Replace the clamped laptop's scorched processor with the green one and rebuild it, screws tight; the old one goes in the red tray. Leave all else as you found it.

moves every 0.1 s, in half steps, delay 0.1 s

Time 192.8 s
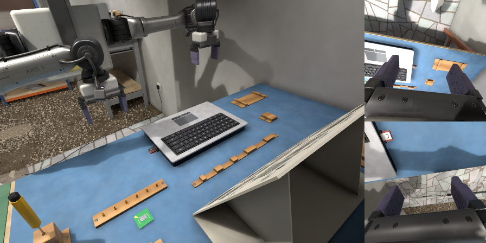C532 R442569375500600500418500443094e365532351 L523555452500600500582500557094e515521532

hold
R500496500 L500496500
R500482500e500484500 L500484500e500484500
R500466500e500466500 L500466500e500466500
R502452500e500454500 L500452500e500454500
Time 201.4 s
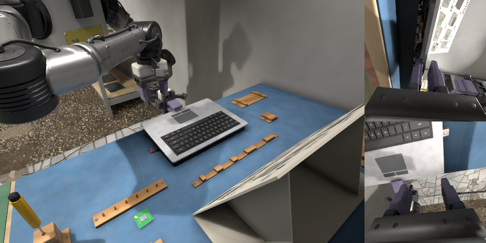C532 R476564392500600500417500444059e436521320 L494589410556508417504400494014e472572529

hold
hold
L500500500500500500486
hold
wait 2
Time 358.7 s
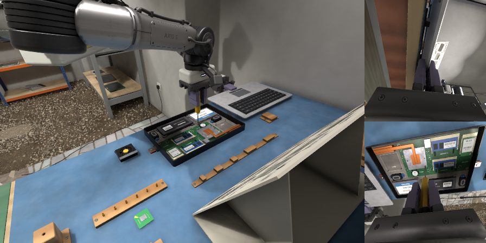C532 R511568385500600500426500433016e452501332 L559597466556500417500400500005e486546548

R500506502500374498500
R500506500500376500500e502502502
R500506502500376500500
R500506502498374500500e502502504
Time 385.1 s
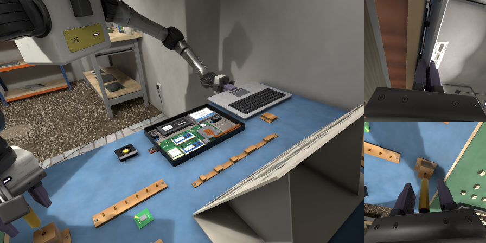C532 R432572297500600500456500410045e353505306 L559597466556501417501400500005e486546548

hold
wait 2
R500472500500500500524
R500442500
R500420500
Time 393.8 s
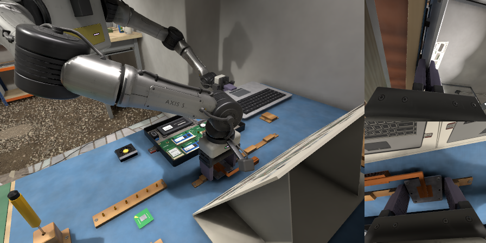C532 R521598343500600500417500444071e448517330 L559597466556501417501400500005e486546548

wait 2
R502474504
R503452510500496500500
R503450526502474496500
R500466542504452492500
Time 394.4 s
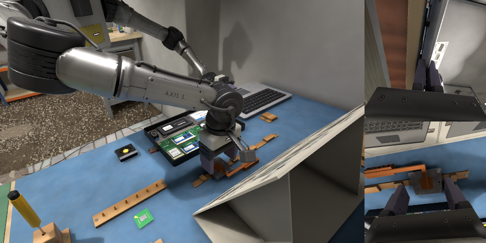C532 R522592344501600500419501442071e448514329 L559597466556501417501400500005e486546548

R499480556503438490500e500482496
R501488562501434490500
R504490566501430488500
R502490568501428488500
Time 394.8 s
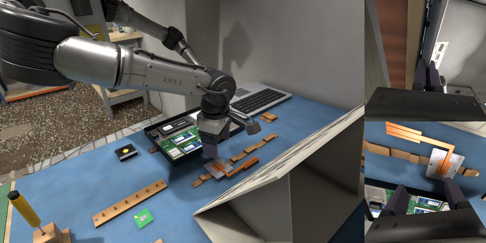C532 R522587356507600504453507412071e447511328 L559597466556501417501400500005e486546548

R500490568499428486500
R502490570499428484500
R504490570497430484500e513496511
R504492566495430484500e515492513
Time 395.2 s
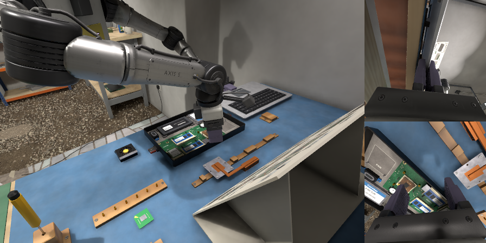C532 R522585371515599509505508400071e448511329 L559597466556501417501400500005e486546548

R503494562495430482500e515494513
R501502556495436484500
R500520542495456488500
R500534528498478494500
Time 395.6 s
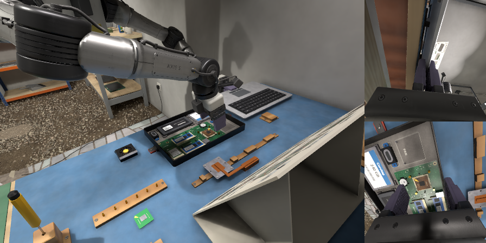C532 R522585383521597514551501414071e451510331 L559597466556501417501400500005e486546548

R499528512
R500510502
hold
R500500500500500500500
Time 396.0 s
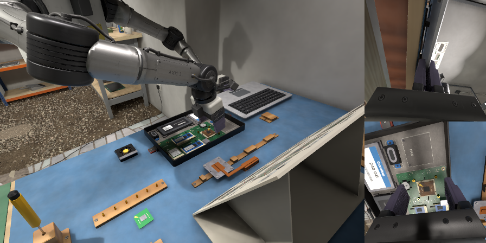C532 R522590385521597514555500417071e452513333 L559597466556501417501400500005e486546548

R500500500500500500469
R500504500
R500508500
R500512500
R500512500
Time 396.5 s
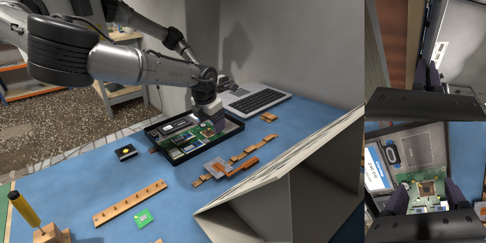C532 R522591386521597514555500417069e452514334 L559597466556501417501400500005e486546548

R500512500
R500510502
R500512500
R502514500
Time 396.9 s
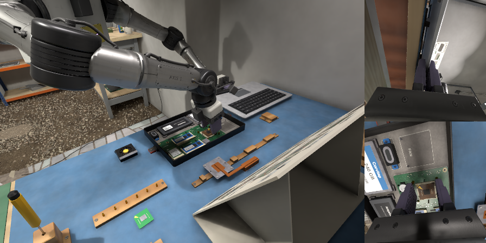C532 R522593386521597514555500417040e453515334 L559597466556501417501400500005e486546548

R500514500
R500512500
R500508498
hold
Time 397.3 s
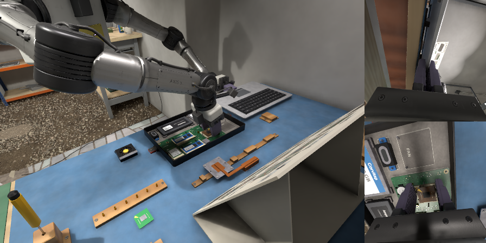C532 R522596386521597514555500417040e453517335 L559597466556501417501400500005e486546548

R500502500
hold
R500502500500498498497
hold
R500502500500500500500
hold
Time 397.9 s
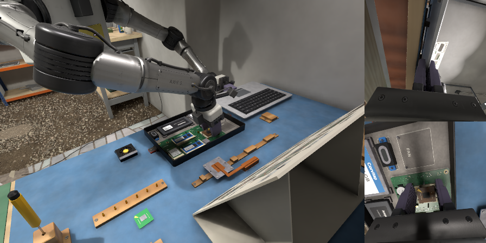C532 R522596386522597514556500417040e453517335 L559597466556501417501400500005e486546548

R500502500500500500497
hold
R500502500500500500497
hold
hold
R500502500500500500496
R500502500500500500508
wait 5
R500482500
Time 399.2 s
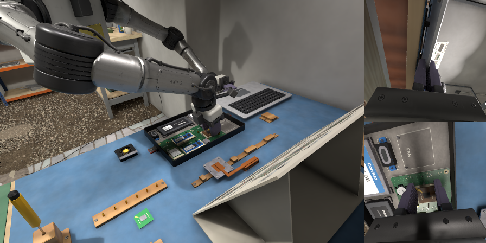C532 R522596386521597514556500417034e453517335 L559597466556501417501400500005e486546548

R498462496
R493450482500504500500e487466479
R484456465500510502500e476466469
R471474440500518504500e462476458
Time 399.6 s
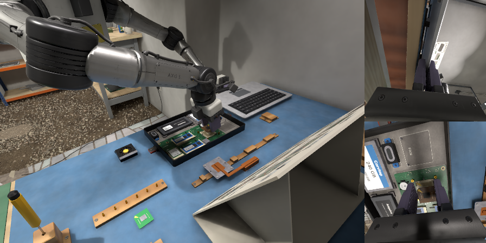C532 R522590384522597514555500416034e451514332 L559597466556501417501400500005e486546548

R459492420500526504500e447486449
R453500404498530504500e437492445
R448502395498532504500e435490448
R446502391500534504500
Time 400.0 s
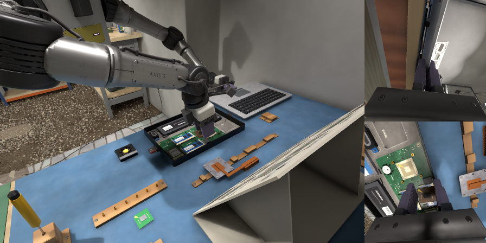C532 R514586369522597510540501408035e441510322 L559597466556501417501400500005e486546548

R446502391500534504500
R446500391498534504500
R448502393498534504500e428492464
R448502391498534502500e428492468
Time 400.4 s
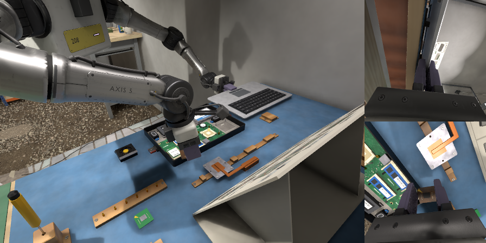C532 R501587343520598504513501401034e422508310 L559597466556501417501400500005e486546548

R450500389498534502500e428492472
R452500389498534502500e437494477
R456500388498534500500e441492481
R460502386498534500500e451498487
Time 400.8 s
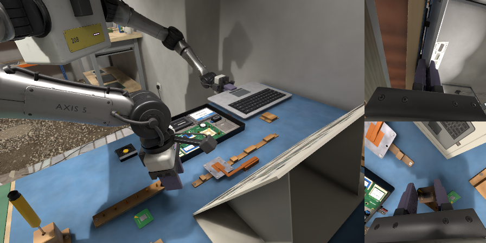C532 R492587322519598498491500400034e411507306 L559597466556501417501400500005e486546548

R462502386498534500500e457500490
R465500384498534498500e463500492
R469502382498534498500e474500495
R473500381498534498500
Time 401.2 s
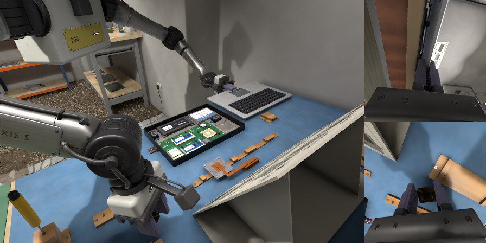C532 R484587298519598493466499406034e402507303 L559597466556501417501400500005e486546548

R475500381498536498500
R477502381498534496500
R477500381498534496500
R477502381496534496500
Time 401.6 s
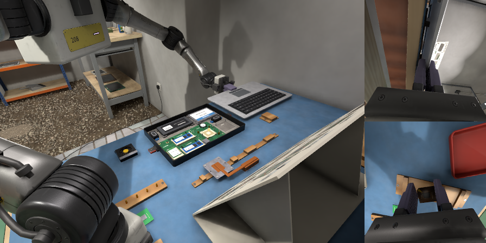C532 R479587273518598487444500417034e400508303 L559597466556501417501400500005e486546547

R480502387496532496500
R483500407498526496500
R488500431498520496500
R494500462498512498500
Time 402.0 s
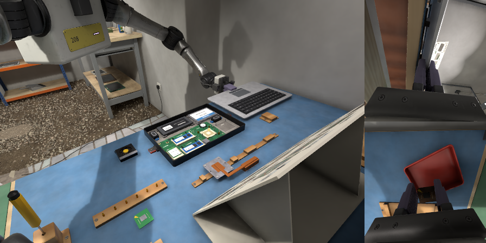C532 R474587250517597482427500432034e406513305 L559597466556501417501400500005e486546547

hold
hold
hold
hold
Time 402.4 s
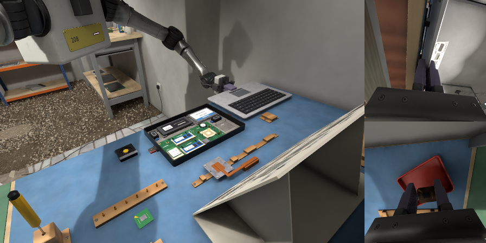C532 R473587245517597480423500436034e409515306 L559597466556501417501400500005e486546547

hold
R502518502
R502534502e516514507
R502542504
R502538502
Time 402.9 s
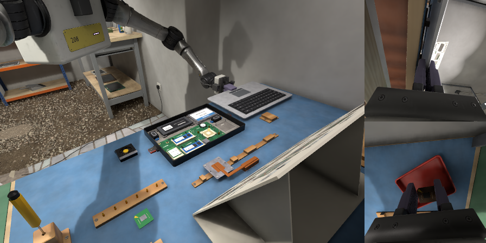C532 R473592245517597480423500436034e412517307 L559597466556500417500400500005e486546548

R500532500
R500524500
hold
R500502500
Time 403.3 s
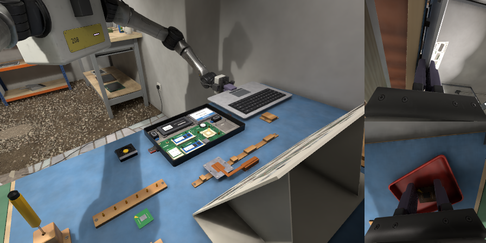C532 R474598245517597480423501436034e414521309 L559597466556501417501400500005e486546548

hold
hold
R500502500500500500510
R500502500500502500509
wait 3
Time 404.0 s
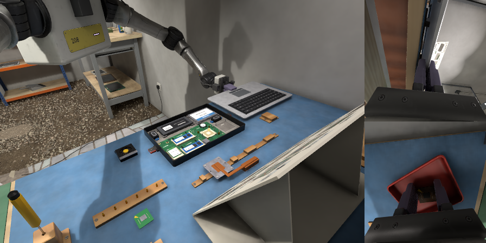C532 R474598245517597480423500437043e414521309 L559597466556501417501400500005e486546548

hold
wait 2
R500478502
R500454504500496502500
R499446514498482506500
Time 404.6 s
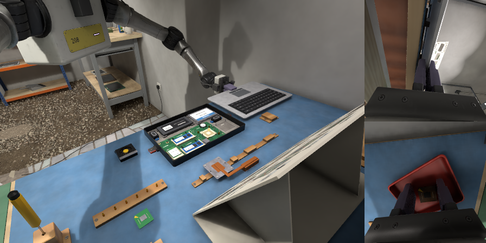C532 R474597245517597480423500437043e413520308 L559597466556501417501400500005e486546548

R500458528499464510500
R500476540501450514500
R501490546501440516500e484480493
R501498550501434516500
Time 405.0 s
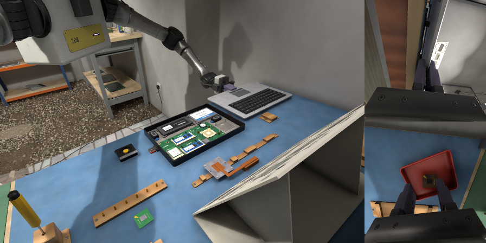C532 R473588250514597483439495421043e407513305 L559597466556501417501400500005e486546548

R499498554501430518500
R499500556503430516500
R501500556505430516500
R499500554505428514500
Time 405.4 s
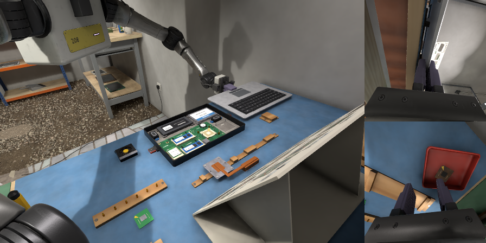C532 R473587262509599489486491401043e403510304 L559597466556501417501400500005e486546548

R501498556505426512500e494488498
R499500556507428512500
R501498556509428510500
R501500556508428508500
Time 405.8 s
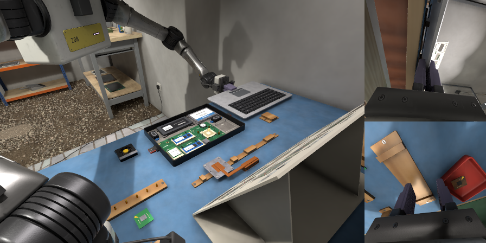C532 R473587275503600497544496411043e402508304 L559597466556501417501400500005e486546547

R499498554510428507500
R499498554510428507500
R499498556512428505500
R499500556512428503500e504496500
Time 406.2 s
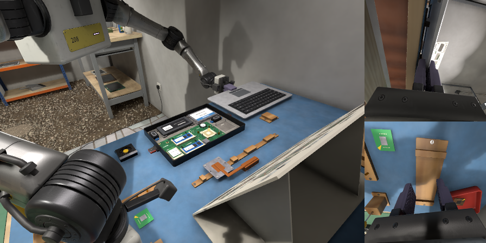C532 R473587285498600504580504440043e401509304 L559597466556501417501400500005e486546547

R499500554514428501500e508496500
R501498554514428499500e504498500
R501496556516430499500e506500502
R499498556516430499500
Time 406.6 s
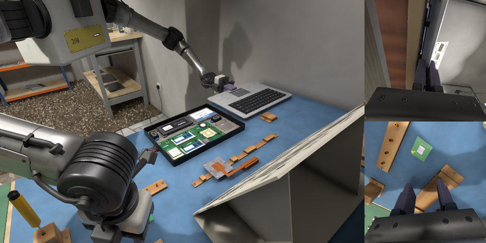C532 R473586297493599511599509489043e402508304 L559597466556500417500400500005e486547548

R499500552518432497500
R501504550518432495500
R500508544518434495500
R500524534514454497500
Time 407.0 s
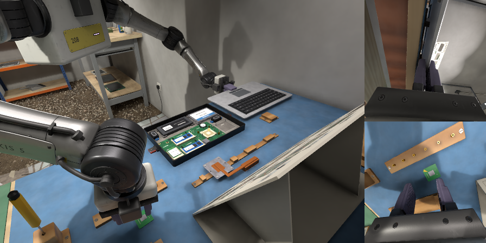C532 R472586308487598518592505539043e403509304 L559597466556501417501400500005e486546548

R499536522508478498500
R499528512502492498500
R500510504
hold
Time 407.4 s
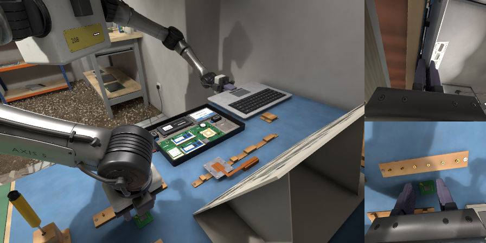C532 R472592313485597521580500560043e406512305 L559597466556501417501400500005e486546548

hold
hold
R500518500e508502502
R500536500500500502500e514508505
R500536500
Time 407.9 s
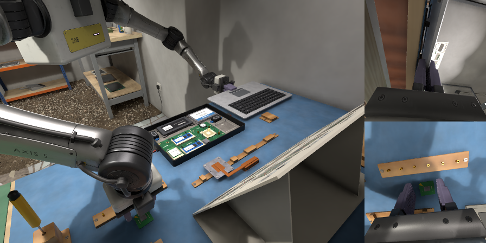C532 R472593313485597521581500559043e406512305 L559597466556501417501400500005e486546548

R500526500
R502514500
hold
hold
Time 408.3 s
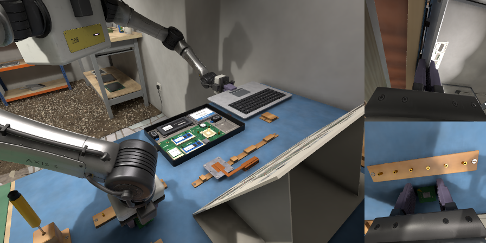C532 R472599313484596521580500559043e409514306 L559597466556501417501400500005e486546548

R500502500500500500497
hold
hold
hold
R500502500500500500497
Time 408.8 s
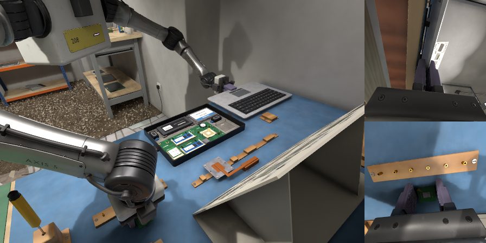C532 R473599313484597521580500559041e409514306 L559597466556501417500400500005e486546548

hold
R500502500500500500497
hold
R500502500500500500497
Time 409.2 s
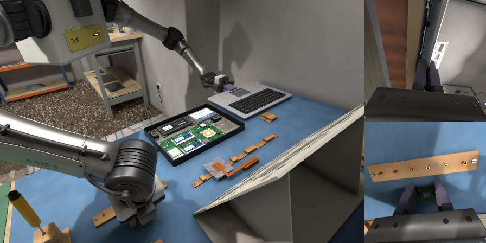C532 R473599313484597521580500559035e409514306 L559597466556501417501400500005e486546548

hold
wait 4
R500482500
R502460504500502500500
R513452517498512500500
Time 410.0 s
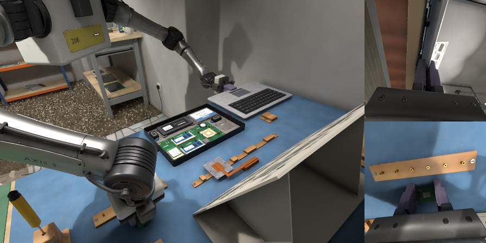C532 R473596313484597521581500559034e408514306 L559597466556501417501400500005e486546548

R526458537496524500500
R543474562494538498500
R556486579494550498500e537490510
R563494593494558498500
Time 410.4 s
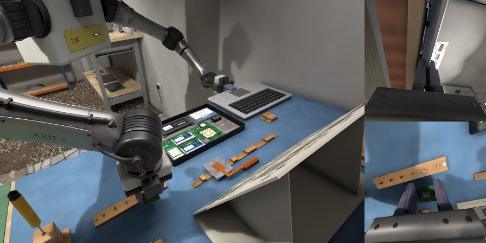C532 R479589323489597520591501541034e409511305 L559597466556501417501400500005e486546548

R567494596494562498500
R568494598496564498500
R568494598498564498500
R570494598498564496500e566496532
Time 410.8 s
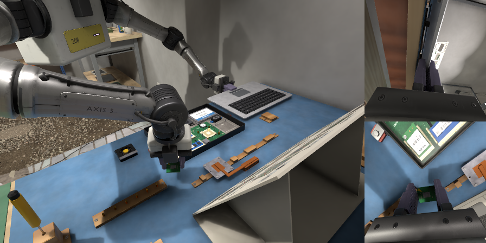C532 R493588343500598519600501497034e420511310 L559597466556501417501400500005e486546548

R570492598500564496500
R570492598502564496500
R568494598506564496500
R568494598506564496500e569504552
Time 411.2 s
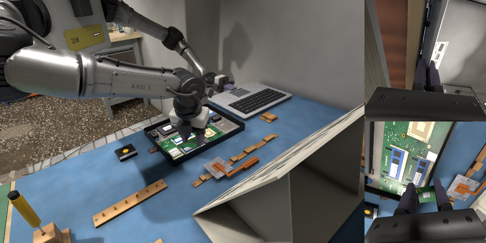C532 R508586364510598516588499453034e435511318 L559597466556501417501400500005e486546548

R565494593508562496500e565504554
R556502579508554496500e553508549
R541516560506542498500e542516544
R524534537504524498500e526522531
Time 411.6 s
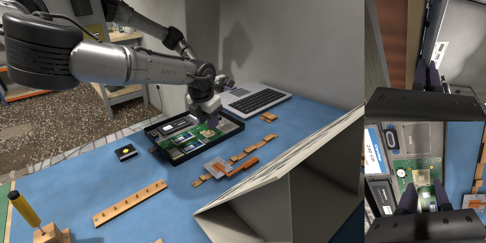C532 R520586382520597515561500421034e448513329 L560597466556501417501400500005e486546548

R509542516
R502530502500502500500
hold
hold
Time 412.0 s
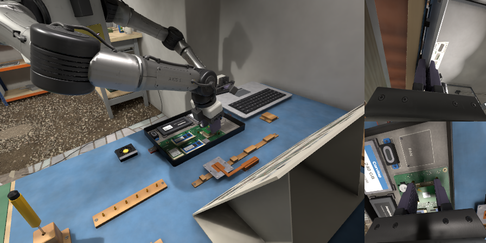C532 R522593386521597514555500417034e452517334 L559597466556501417501400500005e486546548

hold
R498504498500500498500
R498510498502500498500
R498512500502500498500
